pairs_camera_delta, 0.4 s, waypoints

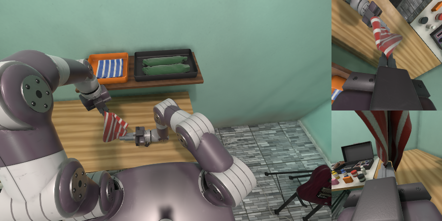R -236 144 780, -99 3 -13, -10 -83 55, 5. L -264 6 626, 0 56 83, -81 48 -33, 6. Base. Head -6 56. Camera 1649, 0 -56 -83

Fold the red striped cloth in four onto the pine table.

R: position x=+5 y=-3 z=-2 rotation rx=+1.4 ry=+3.0 rz=-0.2 grip=-2 | L: position x=+0 y=+0 z=+1 rotation rx=-0.1 ry=-0.2 rz=-0.4 grip=-4 | base forward=+0 left=+0 turn_left=+0.0 | head pan=+0.1 tilt=+0.0
